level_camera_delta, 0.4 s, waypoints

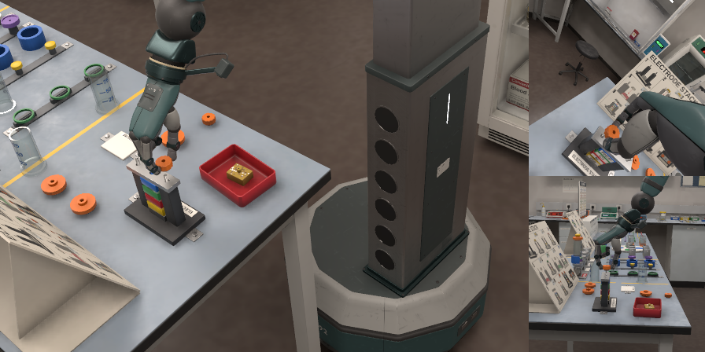R -248 815 902, 0 100 0, -61 0 -79, 11, tips 15 28 124, 15 64 125, 6 45 62. Base. Camera 1826, -7 69 72, 99 10 0

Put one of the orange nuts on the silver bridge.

R498500494500499500489t500510498i502490497m500500500 B500500500
